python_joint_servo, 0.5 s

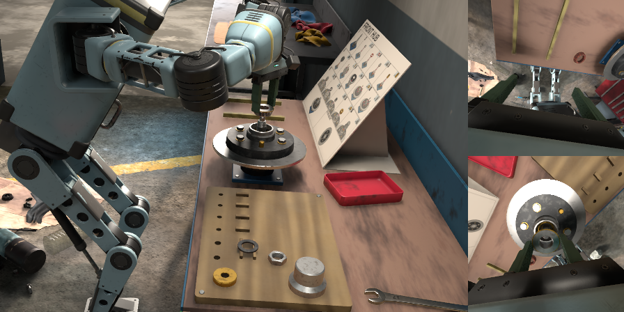R joints 122 47 -79 112 -82 102 -74, 467 -213 173, 0 0 -100, -65 -76 0, 53. L joints 133 56 -88 110 -57 95 -121, 419 226 209, -24 -27 -93, 5 -96 27, 110. Torso joints 380. Base. Camera 346 -1474 654, 4 89 -45, 100 -1 7
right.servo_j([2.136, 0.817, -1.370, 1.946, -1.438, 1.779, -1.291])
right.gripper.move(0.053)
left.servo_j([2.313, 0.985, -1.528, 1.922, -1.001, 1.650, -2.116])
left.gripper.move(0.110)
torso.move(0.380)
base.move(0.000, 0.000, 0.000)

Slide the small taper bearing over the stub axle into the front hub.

right.servo_j([2.099, 0.825, -1.384, 1.961, -1.475, 1.750, -1.293])
right.gripper.move(0.043)
